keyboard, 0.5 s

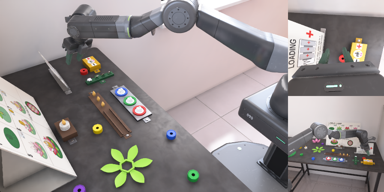R -300 605 941, -37 91 17, 67 13 73, 43. Camera 668, 0 65 76, 100 0 0

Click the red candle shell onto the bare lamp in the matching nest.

> d13 r9 k20 e45 j5
